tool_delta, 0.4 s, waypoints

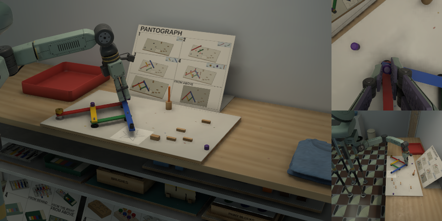R -159 688 1782, 24 96 11, 42 0 -91, 14. Base. Camera 753, 0 39 92, 100 0 0

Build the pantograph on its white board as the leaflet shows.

R497500510500500500493 B500500500
